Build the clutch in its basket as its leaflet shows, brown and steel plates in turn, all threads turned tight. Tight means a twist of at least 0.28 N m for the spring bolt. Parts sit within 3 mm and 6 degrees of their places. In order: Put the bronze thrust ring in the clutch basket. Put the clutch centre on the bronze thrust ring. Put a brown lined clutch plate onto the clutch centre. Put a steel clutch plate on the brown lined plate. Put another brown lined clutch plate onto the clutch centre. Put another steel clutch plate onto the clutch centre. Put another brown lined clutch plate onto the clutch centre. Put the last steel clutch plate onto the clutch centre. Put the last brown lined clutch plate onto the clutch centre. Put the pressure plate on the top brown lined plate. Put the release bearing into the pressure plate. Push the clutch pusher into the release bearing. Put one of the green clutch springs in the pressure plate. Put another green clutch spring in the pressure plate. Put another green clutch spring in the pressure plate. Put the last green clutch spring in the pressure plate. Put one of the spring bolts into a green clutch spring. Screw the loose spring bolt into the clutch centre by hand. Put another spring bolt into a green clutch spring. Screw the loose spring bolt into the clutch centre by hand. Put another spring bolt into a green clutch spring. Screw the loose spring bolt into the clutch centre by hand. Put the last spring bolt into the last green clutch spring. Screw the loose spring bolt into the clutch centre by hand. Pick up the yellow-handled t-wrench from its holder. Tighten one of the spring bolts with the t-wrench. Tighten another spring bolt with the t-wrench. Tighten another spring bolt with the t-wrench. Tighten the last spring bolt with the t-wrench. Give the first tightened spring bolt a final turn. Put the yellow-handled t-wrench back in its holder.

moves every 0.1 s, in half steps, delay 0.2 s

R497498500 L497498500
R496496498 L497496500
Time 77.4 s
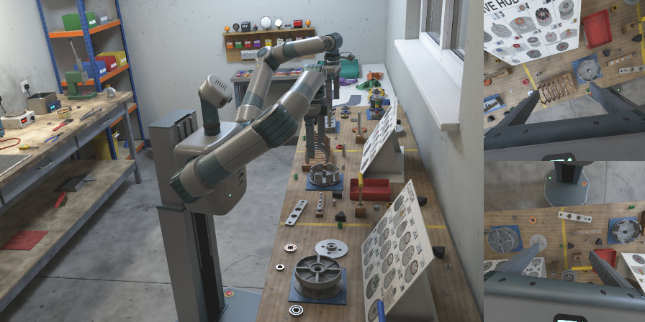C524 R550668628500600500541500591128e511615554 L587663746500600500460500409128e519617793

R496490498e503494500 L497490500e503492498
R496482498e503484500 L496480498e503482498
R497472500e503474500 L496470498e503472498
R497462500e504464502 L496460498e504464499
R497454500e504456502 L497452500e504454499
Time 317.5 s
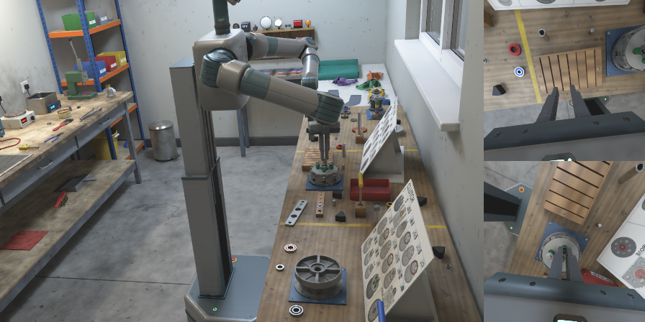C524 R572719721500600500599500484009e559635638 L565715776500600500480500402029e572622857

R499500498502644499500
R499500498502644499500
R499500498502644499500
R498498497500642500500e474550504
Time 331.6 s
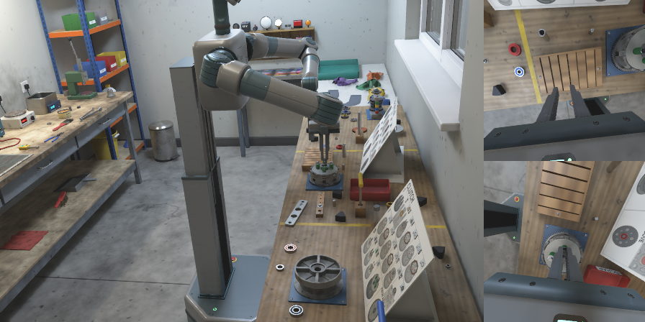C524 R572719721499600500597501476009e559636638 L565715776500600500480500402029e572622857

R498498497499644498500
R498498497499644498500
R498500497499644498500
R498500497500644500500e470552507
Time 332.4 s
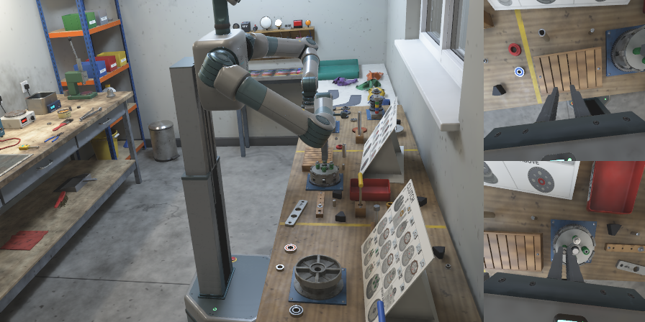C524 R572719720500600500460500408009e549655638 L565715776500600500480500402029e572622857

hold
R496498498500506500500
hold
hold
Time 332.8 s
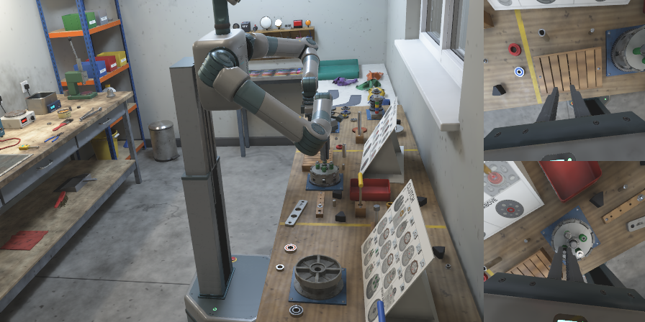C524 R572719720500600500419500442009e545661640 L565715776500600500480500402029e572622856

hold
R497498500500500500510
hold
hold
hold
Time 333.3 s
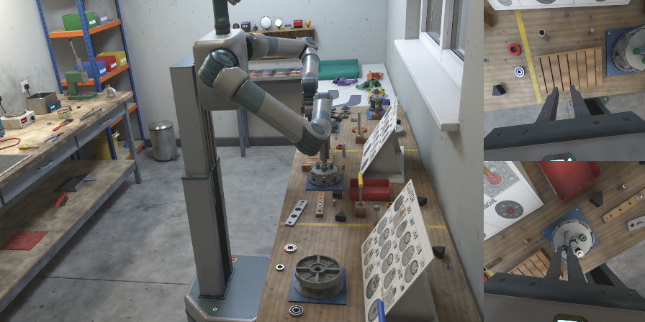C524 R572719720500600500418500442019e545661640 L565715776500600500480500402029e572622856

R499498498500474500500
R499498498500430500500
R499498498500390500500
R499498498502368499500
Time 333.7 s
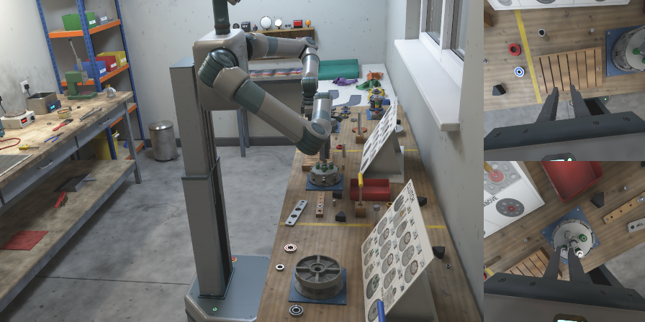C524 R572719720500600499423500436019e546661640 L565715776500600500480500402029e572622856

R499498498502364499500
R497498500501362502500
R497498500501362502500
R497498500501360502500e532440497
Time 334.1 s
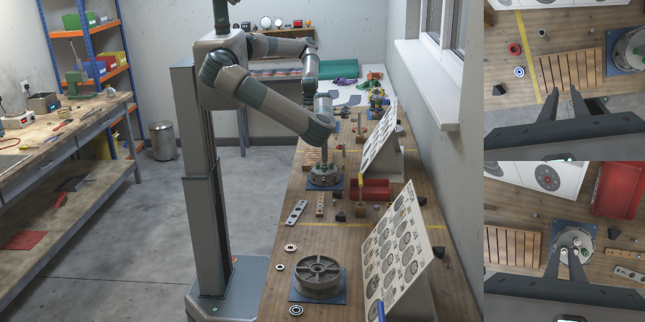C524 R572719720501600500489500401019e551652638 L565715776500600500480500402029e572622856

R497498500500360500500
R497498500500362500500
R497498500500362500500
R497498500501362502500
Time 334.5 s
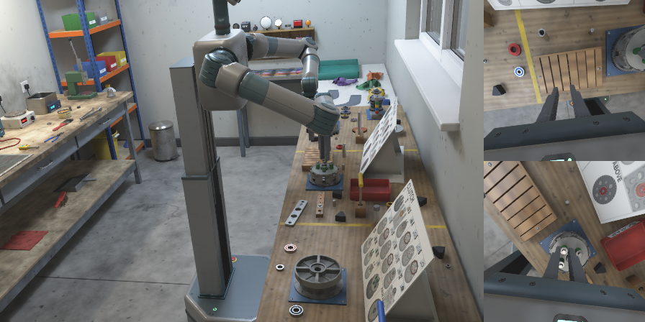C524 R572719720500600500567500426019e556642638 L565715776500600500480500402029e572622857

R497498500501360502500
R496496498501360502500
R496496498500362500500
R494498499500362500500
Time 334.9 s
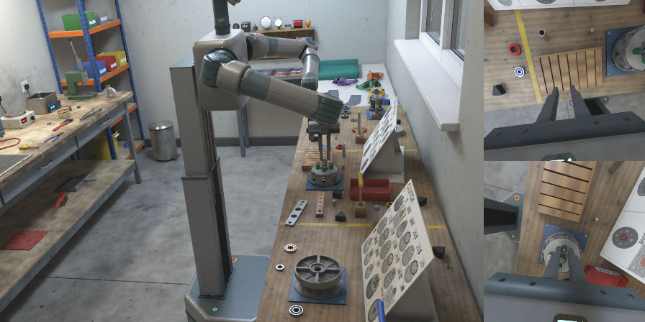C524 R572719721500600500600500500019e560634639 L565715776500600500480500402029e572622857

R494498499501362502500e519452516
R496498498501360502500
R498498497501360502500
R498498497500360500500
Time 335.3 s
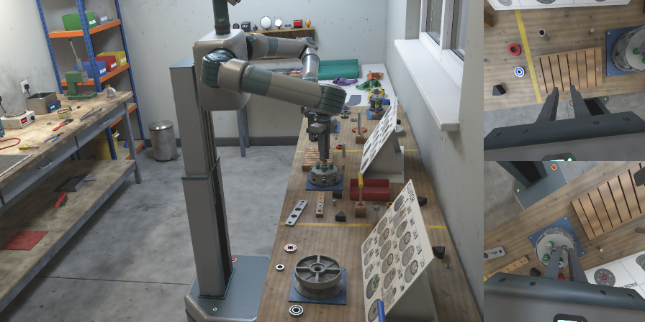C524 R572719721499600500559501581019e564624641 L565715776500600500480500402029e572622857

R498498497500386500500
R496498498500432500500
hold
R497498500
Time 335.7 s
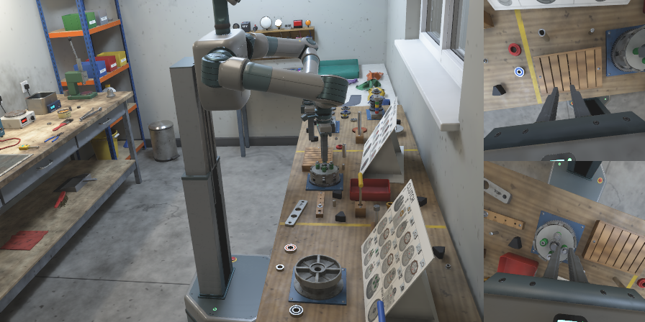C524 R572719720499600499497501600019e566619643 L565715776500600500480500402029e572622856

hold
hold
R497498500500500500481
hold
hold
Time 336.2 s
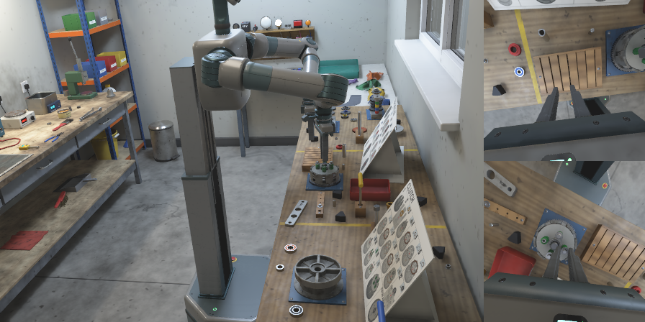C524 R572719720499600499491501600019e566618643 L565715776500600500480500402029e572622856

hold
R497498500500524500500
R497498500500568500500
R497498500500610500500
R497498500502632499500
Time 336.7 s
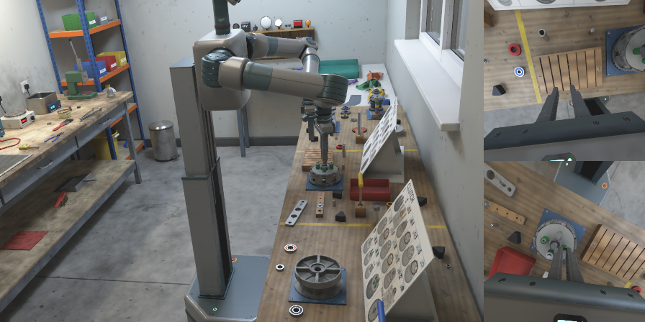C524 R572719720499600499494501600009e566618643 L565715776500600500480500402029e572622856

R498498501502638499500e485540486
R498500501502640499500
R498500501500640500500
R498500501500640500500
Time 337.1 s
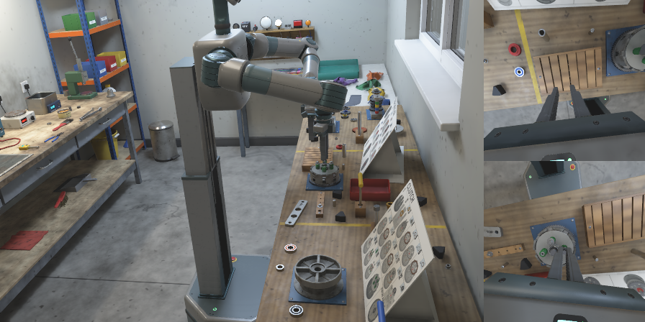C524 R572719721499600500560501580009e564625641 L565715776500600500480500402029e572622857

R500500500500638500500
R500500500502638499500
R500500500502638499500e479546491
R500500500502640499500
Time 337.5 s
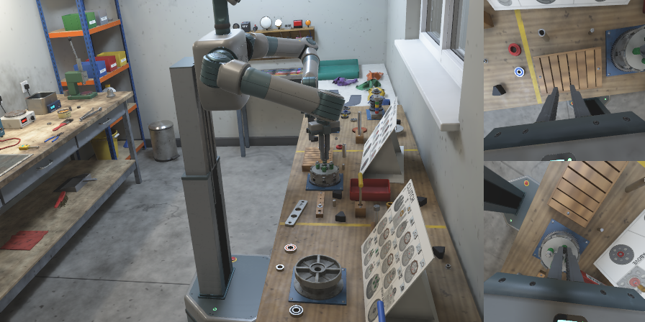C524 R572719721499600500600501508009e561632639 L565715776500600500480500402029e572622857

R500500500500640500500
R500500500500640500500
R502500499499638498500
R500500497500638497500
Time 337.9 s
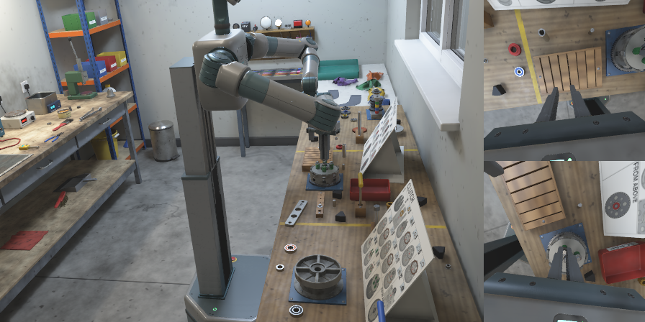C524 R572719721500600500573500431009e557641638 L565715776500600500480500402029e572622857

R500500497500638497500
R500500497500640497500e471552504
R500500497502640499500
R499500498500640500500
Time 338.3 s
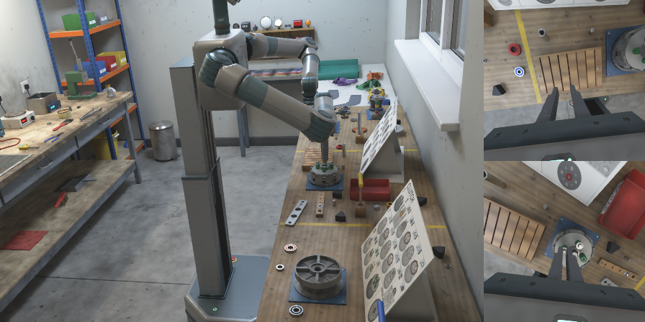C524 R572719720500600500498500400009e552650638 L565715776500600500480500402029e572622857

R499500498500614500500
R499500498499570498500
hold
hold
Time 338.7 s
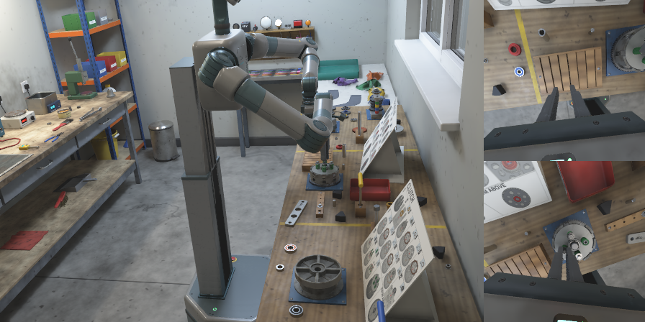C524 R572719720500600500426500433009e547659640 L565715776500600500480500402029e572622857

hold
hold
R500500497500498500510
hold
R499498498
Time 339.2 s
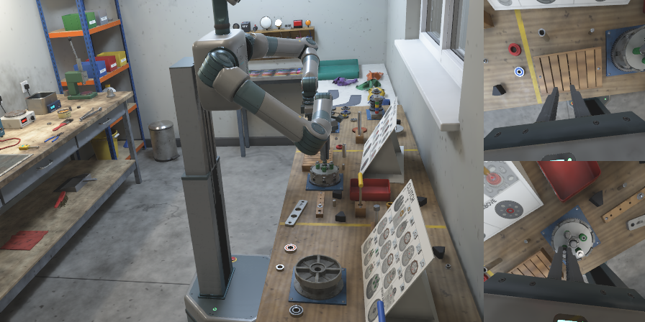C524 R572719720500600500418500443009e546661640 L565715776500600500480500402029e572622857

hold
hold
hold
R497492500
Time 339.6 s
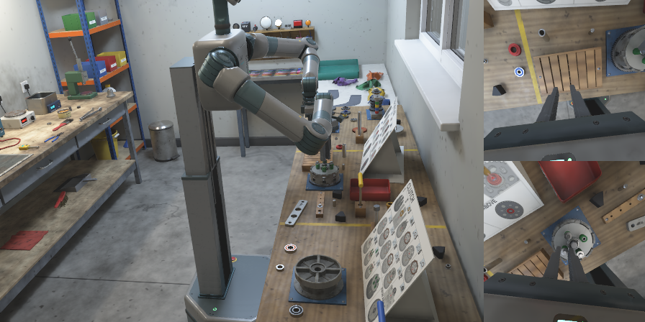C524 R572719720500600500418500442019e546661640 L566715776500600500480500402029e572622857

R499480498
R499456498502492499500e518472494
R498426497502478499500e541432488
R492420479500456500500e543414467
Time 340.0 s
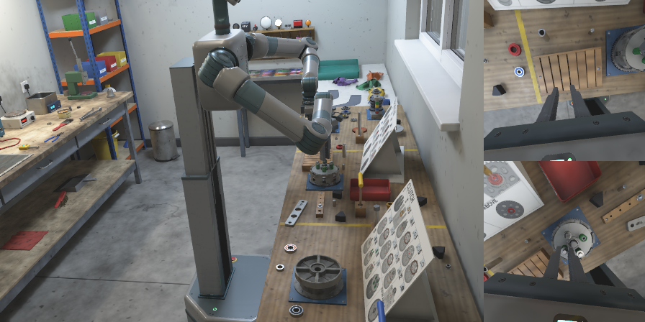C524 R572718720500600500419500442019e546660640 L565715776500600500480500402029e572622857

R483434443498432501500
R473470411498418501500
R469502392500416500500
R467524386501420502504
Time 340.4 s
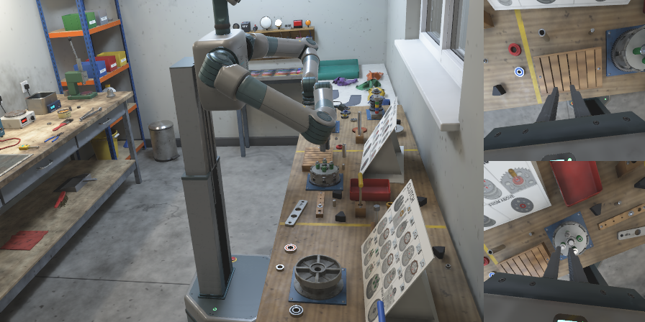C524 R572706717501600500434500425019e552648635 L565715777500600500480500402029e572622857

R466536384500424503500
R467540386498426501500
R468542387498428501500
R468542387500428500500e429468408
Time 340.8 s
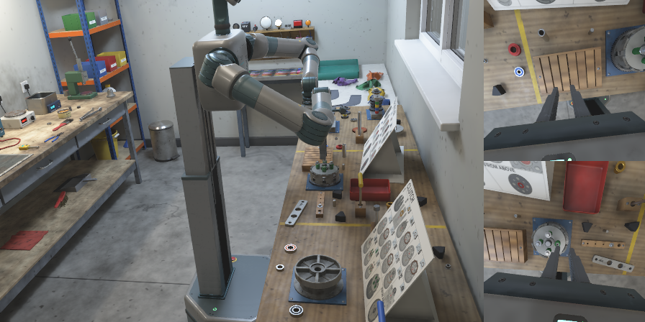C524 R567709698500600500477500403023e544643616 L565715776500600500480500402029e572622857

R470542386500428500500
R470542386500428500500
R468542387500428500500
R470544393501428502500
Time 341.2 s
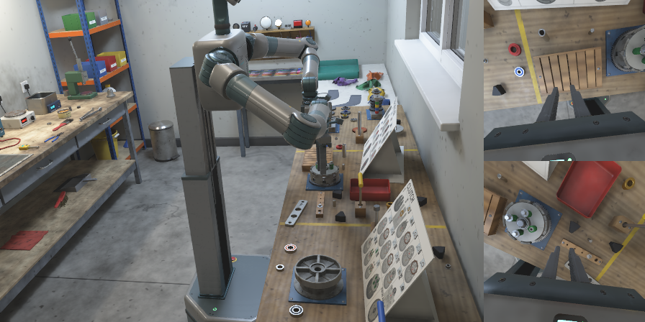C524 R562716678500600500520499402023e532638600 L565715776500600500480500402029e572622857

R471550402500430500500
R478550422498440501500
R484544450498458501500
R492530476500474500500
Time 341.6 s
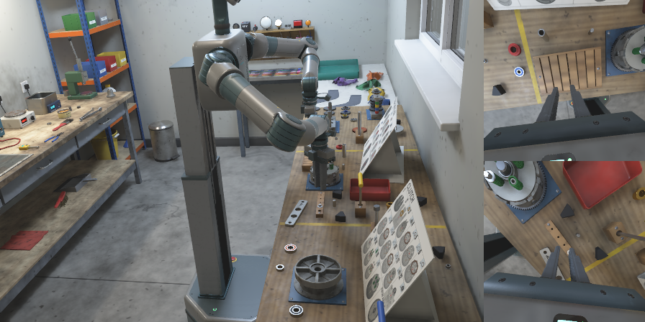C524 R557724659500600500560500420023e518633588 L565715776500600500480500402029e572622857

R497516492
hold
hold
hold
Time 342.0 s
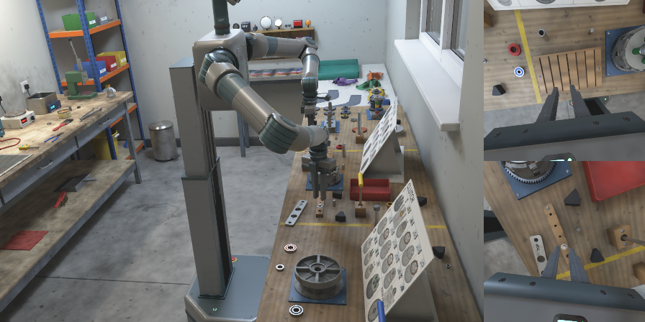C524 R555731653500600500575500433023e514633585 L565715776500600500480500402029e572622857

hold
hold
R500498503
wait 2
R498498501
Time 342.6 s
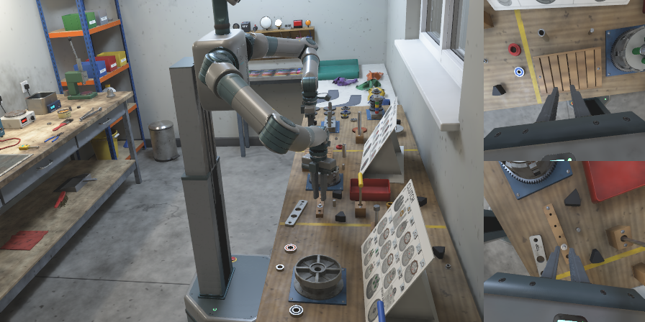C524 R555731653500600500575500434023e514633585 L565715776500600500480500402029e572622857

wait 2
R497506500500496500500e508498504
R496516501500492500500
R497526500500488500500
R496532501500488500500
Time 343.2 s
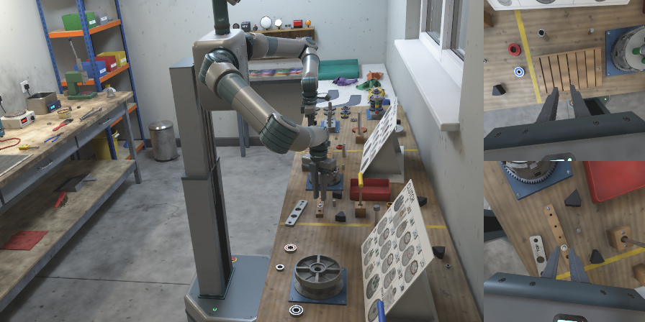C524 R555732653500600500575500434023e514633585 L565715776500600500480500402029e572622857

R497532500
R497526500
R498514501
hold
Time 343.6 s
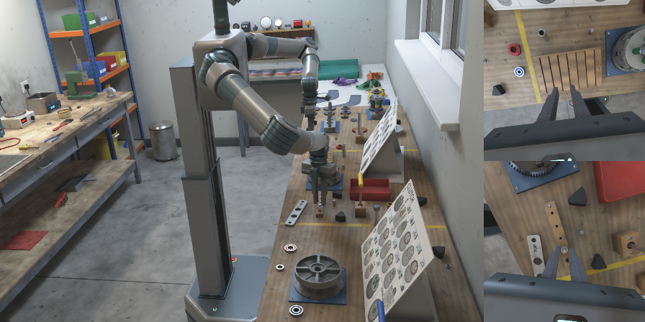C524 R555738653500600500579500439023e515636587 L565715776500600500480500402029e572622857

R498500501
R498500501500500500477
hold
hold
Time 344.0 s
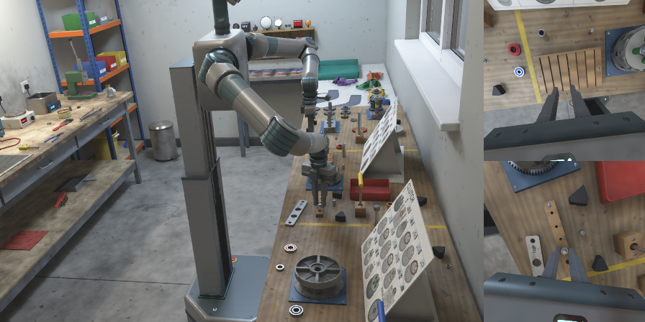C524 R555739653500600500579500439009e515636587 L565715776500600500480500402029e572622857

hold
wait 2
R497496500
R497490500
R497480500
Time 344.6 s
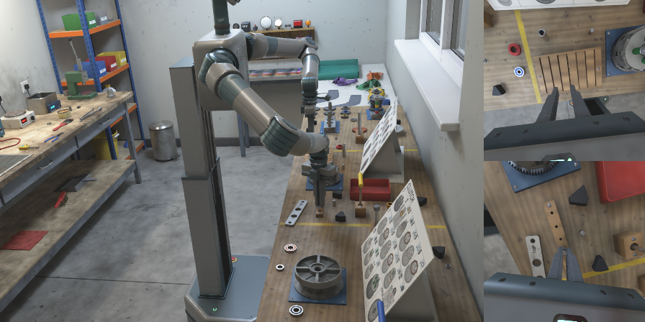C524 R555739653500600500579500439009e515636587 L565715776500600500480500402029e572622857

R498466501
R498458501
R498458501
R497468500
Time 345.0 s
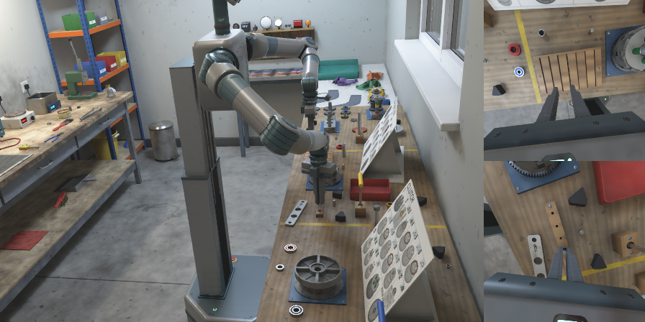C524 R555735653500600500579500439009e515635586 L565715776500600500480500402029e572622857

R497480500
hold
hold
hold
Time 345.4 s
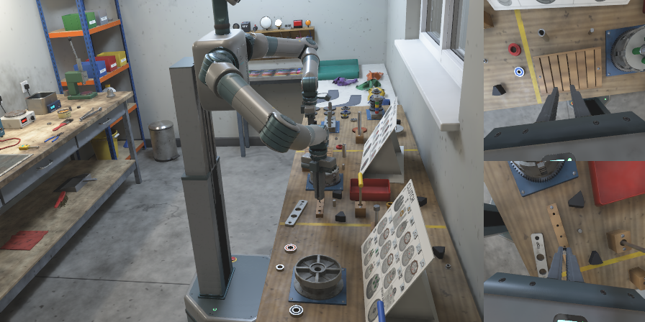C524 R555730653500600500579500439009e515632585 L565715776500600500480500402029e572622857

R499496506500490500500
R502494513500476500500e520490508
R506488525500452500500
R509484536500432500500
R512478548500412500500
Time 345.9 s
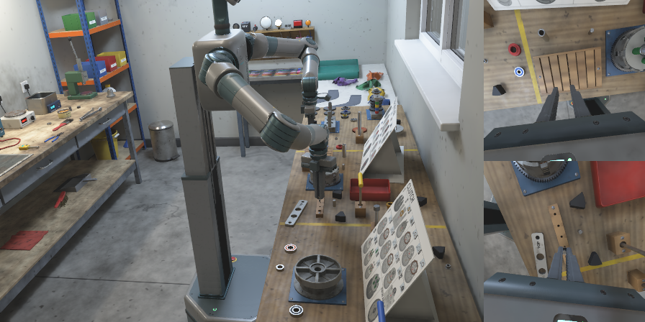C524 R555729654500600500583500443009e516632585 L565715776500600500480500402029e572622857

R511476553500400500500
R512474558500392500500e569468537
R512474558500390500500
R513474559500388500500
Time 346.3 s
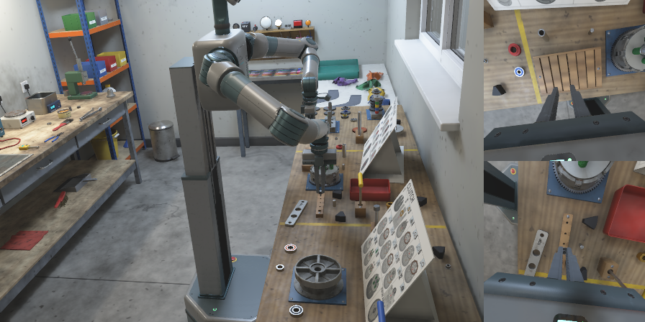C524 R557726661500600500599500488009e524629590 L565715776500600500480500402029e572622857

R512474558501388502500
R512474558501388502500
R514474557501390502500e563460550
R515474558500390500500e564458555
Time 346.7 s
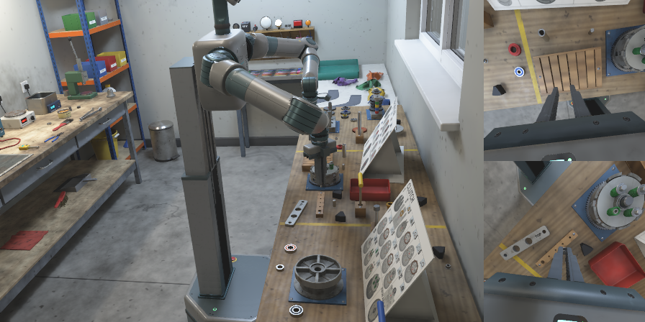C524 R560722671500600500585500552009e535623597 L565715776500600500480500402029e572622857

R514474557500388500500e562456559
R513474559500388500500e558460559
R512474558500388500500e554456557
R513476555502392499500e548456556
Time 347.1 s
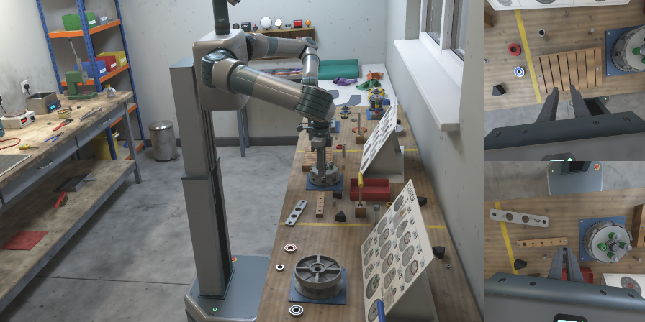C524 R563718681500600500534500594009e546616606 L565715776500600500480500402029e572622857

R510476552503398500500e543458556
R510478547501406502500
R510480545500414500500
R510484537500424500500
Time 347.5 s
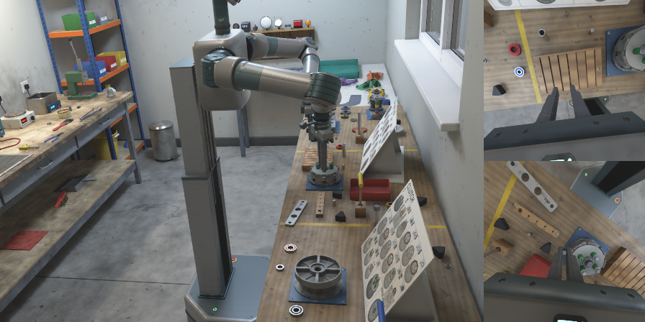C524 R565713692500600500463500593009e556607618 L565715776500600500480500402029e572621857

R506486533502434499500
R505486528502442499500
R504486526502444499500
R505492524500444500500
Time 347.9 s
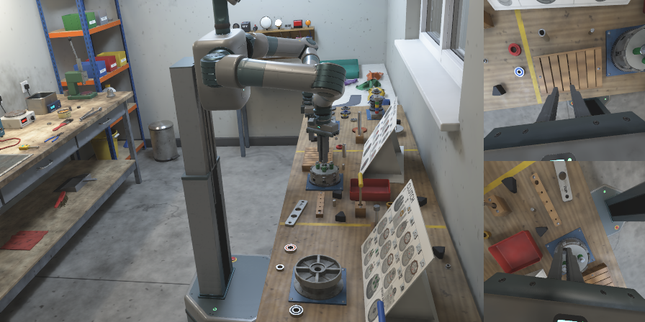C524 R567711699499600500429500570009e560604624 L565715776500600500480500402029e572621857

R504498522500444500500
R504502519500448500500
R502504516500452500500
R501506512500460500500
